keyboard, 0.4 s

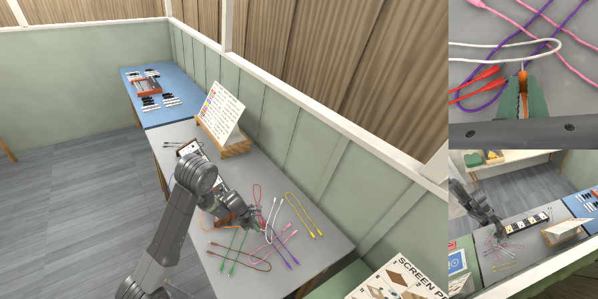R 188 970 557, 58 81 -13, -22 0 -98, 9. Base. Camera 1012, 2 65 76, 100 -2 0

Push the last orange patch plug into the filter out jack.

> a17 r87 s18 k4 e6 x9
